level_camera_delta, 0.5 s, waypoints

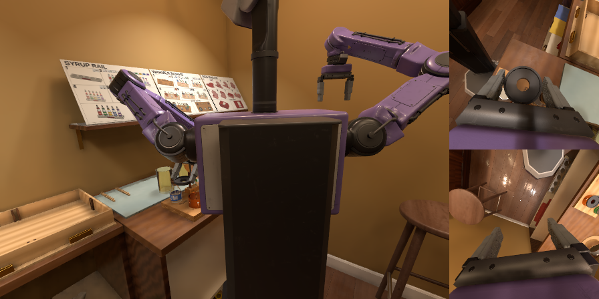R 437 3 827, 0 100 0, -100 0 7, 94. L -178 287 747, -29 72 -63, -91 -1 41, 77. Base. Camera 428, -1 23 97, 100 4 0

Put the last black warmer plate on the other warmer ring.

R499500501500500500500 L549551499500487499487 B501500500
